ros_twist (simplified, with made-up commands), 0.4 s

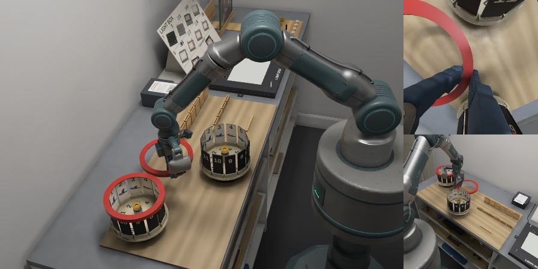R 642 -14 102, -1 3 -100, -37 93 3, 18. Base. Camera 455 1032 1175, 6 -75 -65, -100 -2 -7

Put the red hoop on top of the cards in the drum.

twist: {linear: {x: -0.042, y: -0.003, z: 0.188}, angular: {x: 0.00, y: 0.00, z: 0.00}}
gripper: {position: 0.000}
cmd_vel: {linear: {x: 0.000, y: 0.000}, angular: {z: 0.000}}
